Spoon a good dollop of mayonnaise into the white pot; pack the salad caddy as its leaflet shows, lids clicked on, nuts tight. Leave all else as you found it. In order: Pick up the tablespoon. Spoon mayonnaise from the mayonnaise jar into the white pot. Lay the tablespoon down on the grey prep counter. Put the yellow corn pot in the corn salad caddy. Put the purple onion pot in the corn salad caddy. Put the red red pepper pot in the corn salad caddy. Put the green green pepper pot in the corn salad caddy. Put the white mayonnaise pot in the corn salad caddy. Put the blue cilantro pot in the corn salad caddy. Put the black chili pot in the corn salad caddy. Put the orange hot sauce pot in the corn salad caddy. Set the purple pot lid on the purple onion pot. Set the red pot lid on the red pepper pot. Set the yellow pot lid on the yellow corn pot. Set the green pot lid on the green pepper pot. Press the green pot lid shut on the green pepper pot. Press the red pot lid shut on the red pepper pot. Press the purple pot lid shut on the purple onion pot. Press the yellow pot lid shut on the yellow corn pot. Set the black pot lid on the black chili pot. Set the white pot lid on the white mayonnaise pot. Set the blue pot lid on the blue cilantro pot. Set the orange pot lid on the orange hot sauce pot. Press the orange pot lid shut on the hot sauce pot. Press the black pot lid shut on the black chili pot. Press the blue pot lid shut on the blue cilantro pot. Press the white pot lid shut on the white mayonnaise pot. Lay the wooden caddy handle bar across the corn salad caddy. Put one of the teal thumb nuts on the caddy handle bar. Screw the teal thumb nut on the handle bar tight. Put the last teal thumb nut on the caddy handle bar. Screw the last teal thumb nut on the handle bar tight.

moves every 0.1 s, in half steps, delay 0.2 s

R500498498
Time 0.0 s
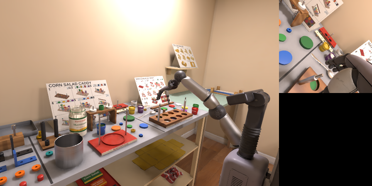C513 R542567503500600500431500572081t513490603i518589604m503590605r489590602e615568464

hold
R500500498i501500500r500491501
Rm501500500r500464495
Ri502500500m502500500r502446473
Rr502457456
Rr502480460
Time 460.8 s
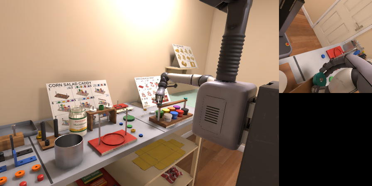C513 R539575511499600500455499411026t513518605i520557605m505557605r492534555e603529486

R500500498500540500500t503531488i498486496m499487495r500500497e542506496
R498498496500580500500t503531487i498486495m499487494
R498498496500612500500t503531487i498484495m499485494r500500498
R496498496500626500500t502528489i498486496m500487495r500500498
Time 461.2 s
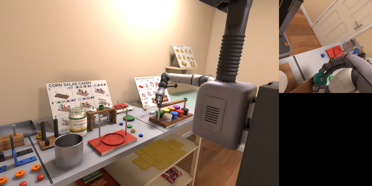C513 R539575511500600500446500416021t513522604i520556605m505556604r492534553e608529486

R496498498500630500500t501520493i498490497m501491497r500500498
R496498498500630502500t501518495i498492498m501492498r500500498e588498470
R496498500498630504500t501518495i499493498m500493498r500500498
R498498500498628504500t501517495r500501498
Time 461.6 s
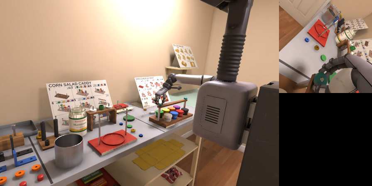C513 R539575511501600501405502469021t513522604i520555605m505556604r492534550e624528482

R498498500498626504500t502516495i499493498
R498500500500626502500t502514496i499494498m500493498r500501499
R496500500500628502500r500501499e484498508
R498498502500630502500t503516496i498493498m500492497
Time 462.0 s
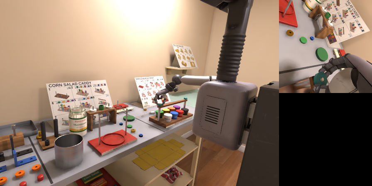C513 R539575511501600500407501538022t512522604i520555605m505557605r492535548e631528479

R498498502502632502500t503518495i498492498m499491497r500501499
R498498502502632502500
R500498502502634500500t503519494i499491498
R500498502502630500500e398492526
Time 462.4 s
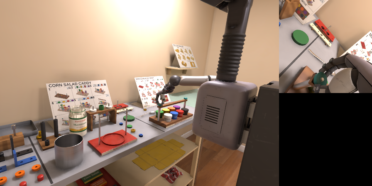C513 R539575511500600499454501589022t512522604i520556605m505556605r492536547e623526482

R500498500502600500500
R500498500502560500500t502518495i498493498
hold
Rt502516496i499494498m500494498
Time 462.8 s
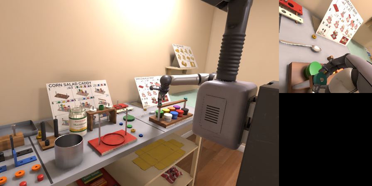C513 R539575511500600500521500598021t513521604i520555605m505556605r492536547e610525485

Rt502515496i499495498
Rt502514496m500495498
Rt501509498i499497499m500497499
Rt500502500i500499500m500499500
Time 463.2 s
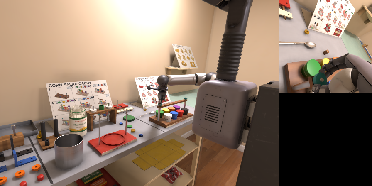C513 R539575511500600500525500597022t513521604i520555605m505556605r492536547e609525485

R500498498500484500500t500499500i500501500m500501500
R500498498500448500500t500498500i500502500m500503500
R500500498500410500500t500497500i500504500m500504500
R500500496500384500500t500495499i500507500m500506500r500499501
R500498496500372500500t500495499i500507500m500506500r500499504
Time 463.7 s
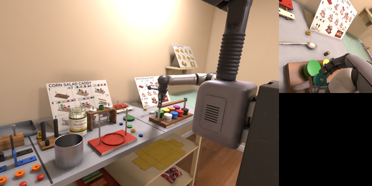C513 R539575512500600500510500599027t513518605i520557605m505558605r492536547e614525485

R498496494502370502500t500497499e584520470
R498496496502370502500t500499500r500499505
R498496498502372502500r500499504
R498496500502372502500r500499504
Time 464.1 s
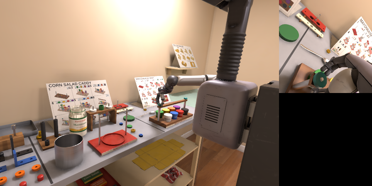C513 R539576511501600499444501583038t512513604i520564605m505564605r492535551e628527480

R498496500502374504500t500501500
R498496500502374504500
R498496498502372504500
R498496496502370504500e440510526
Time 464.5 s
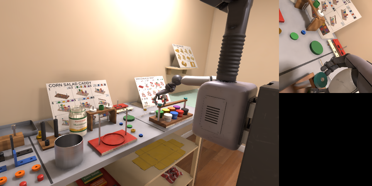C513 R539576511501600499402501519038t512513604i520564605m505564605r492534555e630528479

R498496496500368504500
R496498496500366502500
R496498496500366502500
R498498494500376502500
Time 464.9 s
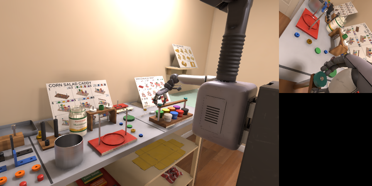C513 R539576511501600500409501458038t513514604i520564605m505564605r492534555e618529484

R498496496500412502500
R500496496
hold
hold
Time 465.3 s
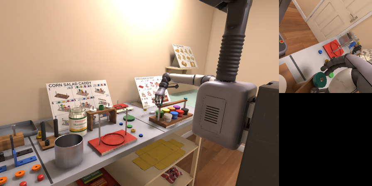C513 R539576511500600500451500413038t512514604i520564605m505564605r492534555e604529486

hold
R500498498500500500500
Rt500509500i500492500m500496500
Rt500510500i500491500
Rt500504500i500496500m500496500
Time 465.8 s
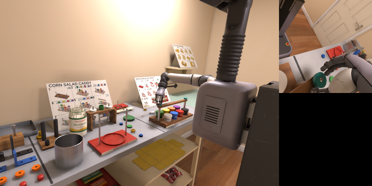C513 R539575511499600500455500411038t513514604i520564605m505564605r492534555e603529486

Rt500498500i500497500m500496500
Ri500501500m500496500
Rm500496500
Rt501507499i500498499m500499499
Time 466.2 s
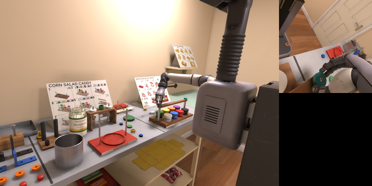C513 R539575511499600500455499411027t512518604i520558605m505558605r492534555e603529486

Rt502519496i499491498m500494498r500500498
Rt503529490i498486496m500489495
Rt503530487i498485495m500486494r500500497
R498498496500526500500t503530487i498483495m500485494
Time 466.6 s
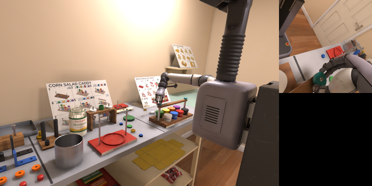C513 R539575511499600500455499411022t513522604i520556605m505557604r492534553e603529486

R498498496500564500500r500500498
R498498496500600500500r500500498e596502486
R498498498500622500500t503527489i498486495m499487495r500500498
R498498498500630500500t503523491i498488496m499490496r500500498
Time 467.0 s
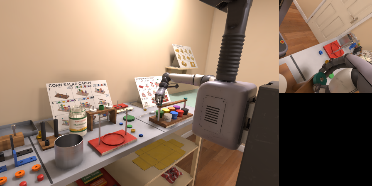C513 R539575511500600500433500426021t512522604i520555605m506556604r492534551e611528485

R498500498500632502500t502519494i498490497m499491497r500500498
R498500498498630502500t502517495i498492498m499493498r500501498
R498500498498628504500t502515496m499492498e562500474
R498500498498626504500t502514496i499493498m499493498r500501499
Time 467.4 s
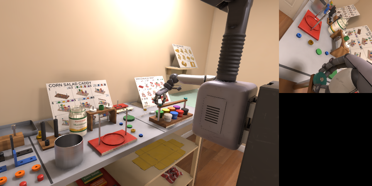C513 R539575511501600501401501489022t512522604i520556605m505557605r492534549e626528481

R498500500500626502500r500501499
R498500500500628502500
R498500500500630502500t503518495i498490498m500491497r500501499e468496514
R498498500500634502500t503521493i498489497m500489496
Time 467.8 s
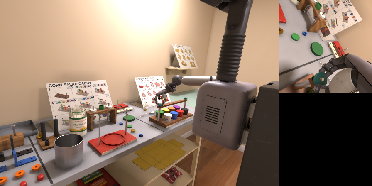C513 R539576511500600499422501562022t512522604i521556605m504557605r492535547e631527479

R498500500500634500500t503522493
R500500500500636500500t503521493
R500500500502634498500t503520493m500490496
R500498500502616498500t503519494i498490497m500491497e402492522
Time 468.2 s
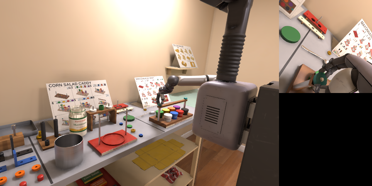C513 R539576511499600499474501597021t512522604i520556605m504556605r492536547e621525483

R500498500502578498500t503518494i498491497
Rm501492497
Rt503517495i499492498
hold
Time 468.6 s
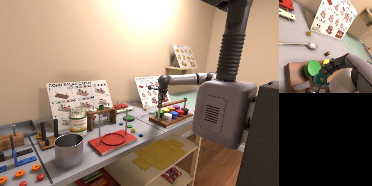C513 R539575511499600500524500597022t512521604i519555605m505556605r492536547e610524485

Rt503518495
Rt502514496i499494498m499494498
Rt501506499i500498499m500498499
R500500498500494498500t500499500i500501500m500501500
R498498498500462500500t500498500i500502500m500502500
R498498498500424500500t500497500i500503500m500503500
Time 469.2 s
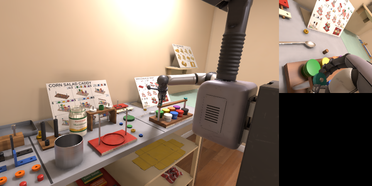C513 R539575511499600500526500597023t512520604i520556605m505557605r492536547e609524485

R500498498500392500500t500496500i500504500m500504500
R502498496500376500500t500494500i500507500m500506500r500499503
R500498496502370500500r500499504
R498498496502368502500t500498500r500500505e574522472
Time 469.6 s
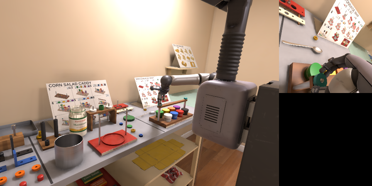C513 R539576512500600499486501599031t513516604i520560605m505560605r492536547e620525483

R498496496502370502500r500499505
R498496498502372502500r500499504
R498494500502374504500r500499503
R498496500502374504500
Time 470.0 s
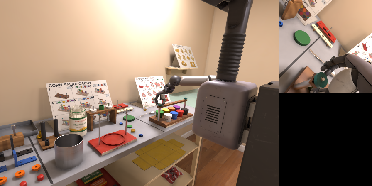C513 R539576511501600499424502565038t512513604i520564605m505564605r492535553e630528479

R498496500502372504500
R498498498502370504500
R498496496502368504500e428506528
R496496496500366504500
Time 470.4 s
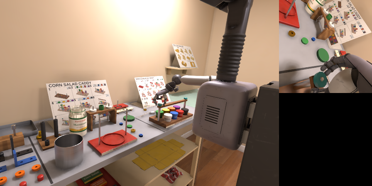C513 R539576511501600499400501501038t512513604i520564605m505564605r492534555e626528481

R496496494500366502500
R498496496500368502500
R498496496500396502500
R500498496500436502500
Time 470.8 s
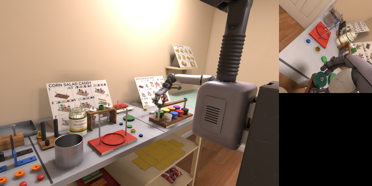C513 R539576511500600500425500433038t512513604i520564605m505564605r492534555e611528485

hold
hold
hold
hold
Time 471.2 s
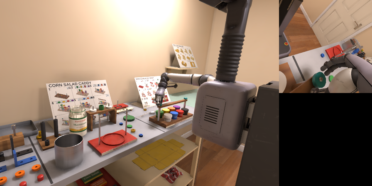C513 R539575511499600500454499411038t512513604i520564605m505564605r492534555e603528486

Rt500505500i500496500m500496500
hold
Rt500505500i500496500m500496500
Rt500504500i500496500m500496500
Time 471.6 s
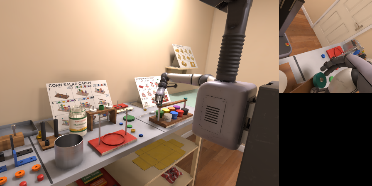C513 R539576511499600500455500411031t513517604i520561605m505561605r492534555e603528486

Rt500504500i500496500m500496500
Rt500504500i500496500m500496500
Rt500504499i500499500m500499500
Rt501513497i499495499m500495499r500500498
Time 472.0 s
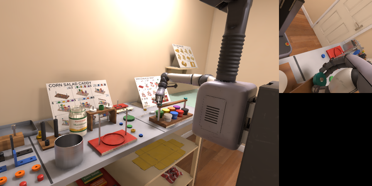C513 R539576511499600500454500411025t513520605i520557605m505557605r492534555e603528486

Rt502522493i499491498m500492497
Rt502523492i498490497m499490496r500500498
R498496496500512500500t503525491i498488496m499488495r500500498
R498498496500548500500i498487496r500500498e546504496
R498496496500586500500t503525491r500500498
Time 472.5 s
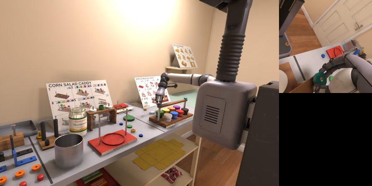C513 R539576511500600500452500413021t512522604i519556605m505556604r492534552e604528486

R498496496500614500500t503524492i499488497r500500498
R498498498500626500500t502521493i499490497m500491497r500500498
R498498498500630502500t502519494m500492498r500500498e602502470
R498498498498632502500i499491497r500500498
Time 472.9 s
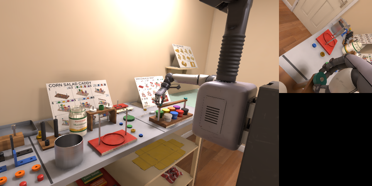C513 R539576511501600501415501447021t512522604i520556605m505555604r492534550e617528484

R498498498498630504500t503518495i499492498r500501498
R498498498498628504500t503516495m500493497
R498498498500626504500t503515496i498493498
R496498498500626502500t503514496m500494497r500501499
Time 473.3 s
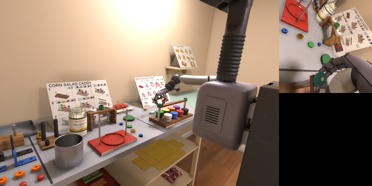C513 R539576511501600500403501525021t512522604i520556605m505556605r492535548e629528479

R496498500500628502500e478494510
R498498500500632502500t503516496i499491498m500492498
R498498500500634502500t504520494i499489497m500490497
R498498502502634500500t504522493m500489496
